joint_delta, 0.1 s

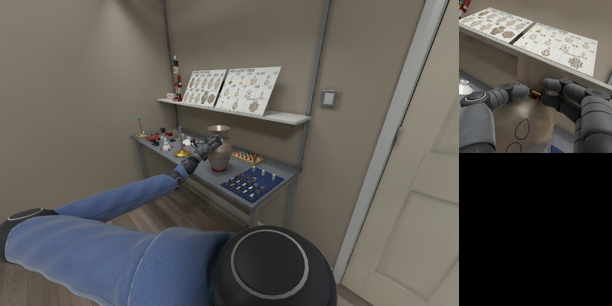R joints 81 -3 102 111 -26 -6 -8, 468 -992 971, -12 -95 27, -90 22 37, 21, tips 0 -23 159, 15 21 160, -15 21 160. Torso joints 432. Base. Head -72 22. Camera 84 -93 1284, 28 -88 -38, -95 -31 0

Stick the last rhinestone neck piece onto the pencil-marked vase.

R498498500496498513498501t500500500i500500500m500500500 B500500500 E500500
